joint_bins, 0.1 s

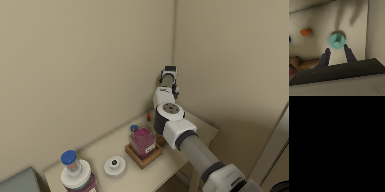R joints 15 94 97 48 82 86 126, 780 -431 81, 1 -2 -100, -13 -99 2, 44. Torso joints 619. Camera 353 218 688, 57 -60 -56, -74 -67 -4

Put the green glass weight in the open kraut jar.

129 124 129 126 129 125 129 102 128
